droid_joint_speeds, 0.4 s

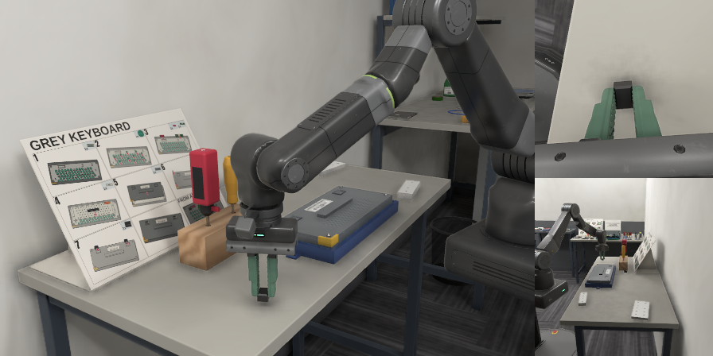R joints -82 56 62 0 63 132, 215 610 31, 0 0 -100, 77 64 0, 17. Torso joints 424. Base. Camera -374 1085 448, 74 -61 -28, -64 -77 -2

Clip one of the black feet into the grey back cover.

[0.16, -0.30, 0.26, 0.00, 0.04, 0.08, 1.00, 0.000, 0.000, 0.000, 0.000]
